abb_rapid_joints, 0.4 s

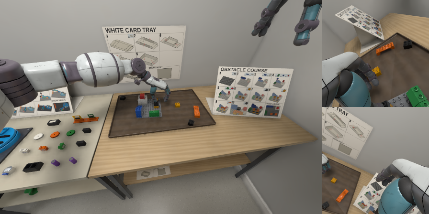R joints 134 64 -55 119 -94 106 -129, 597 -296 469, 0 0 -100, 100 0 0, 119, tips 21 -14 152, 30 130 154, 6 130 155. L joints 125 35 -100 85 119 -48 -43, 812 24 76, 2 -6 -100, -18 98 -6, 42, tips 20 -27 153, 30 -90 155, 6 -89 154. Torso joints 348. Base. Head 2 41. Camera 242 3 506, 75 2 -66, 3 -100 0
T_ROB_R: MoveAbsJ [134.3,63.5,-55.1,118.7,-94.4,105.5,-128.9], vmax, fine, tool0;
T_ROB_R: g_MoveTo 119.0;
T_ROB_R: Set_thumb [21.3,-13.6,151.9];
T_ROB_R: Set_index [30.0,129.6,153.6];
T_ROB_R: Set_middle [5.7,130.3,154.5];
T_ROB_L: MoveAbsJ [124.7,35.3,-100.5,84.5,119.0,-47.6,-43.0], vmax, fine, tool0;
T_ROB_L: g_MoveTo 41.7;
T_ROB_L: Set_thumb [20.2,-27.4,152.8];
T_ROB_L: Set_index [30.3,-89.6,154.9];
T_ROB_L: Set_middle [5.5,-89.4,154.3];
Set_torso [348.4];
Set_base [0.0,0.0,0.0];
Set_head [1.8,41.3];

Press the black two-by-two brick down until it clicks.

T_ROB_R: MoveAbsJ [134.5,63.5,-55.0,118.6,-94.3,105.6,-128.9], vmax, fine, tool0;
T_ROB_R: Set_thumb [21.2,-13.5,151.9];
T_ROB_L: MoveAbsJ [125.3,36.2,-99.9,85.4,120.4,-47.4,-43.5], vmax, fine, tool0;
T_ROB_L: g_MoveTo 42.5;
T_ROB_L: Set_thumb [22.4,-26.5,153.5];
T_ROB_L: Set_middle [5.6,-89.7,154.2];
Set_torso [347.3];
Set_base [0.1,0.1,0.0];
